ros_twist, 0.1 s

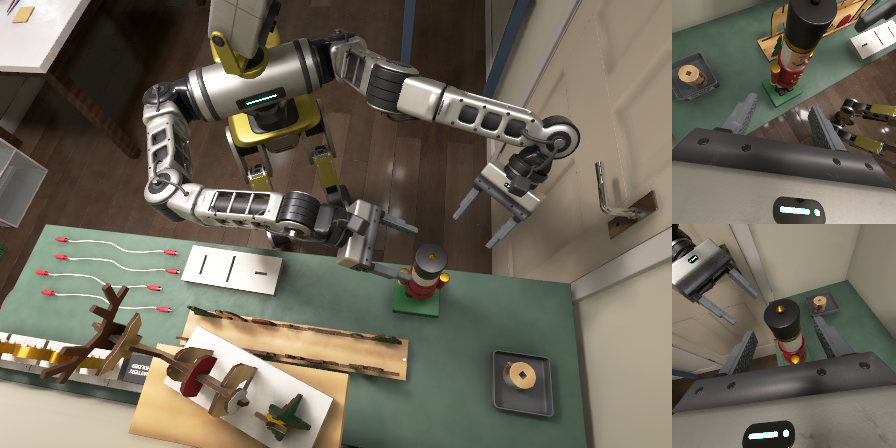R 589 182 300, 43 77 -47, 88 -48 0, 80. L 568 336 254, 27 -60 -75, -91 -41 0, 72. Base. Camera 791 57 941, -42 3 -91, 28 96 -10

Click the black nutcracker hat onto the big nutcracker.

right_twist: {linear: {x: -0.083, y: -0.154, z: 0.065}, angular: {x: 0.00, y: 0.00, z: 0.00}}
right_gripper: {position: 0.080}
left_twist: {linear: {x: 0.000, y: 0.000, z: 0.000}, angular: {x: 0.00, y: 0.00, z: 0.00}}
left_gripper: {position: 0.072}
cmd_vel: {linear: {x: 0.000, y: 0.000}, angular: {z: 0.00}}
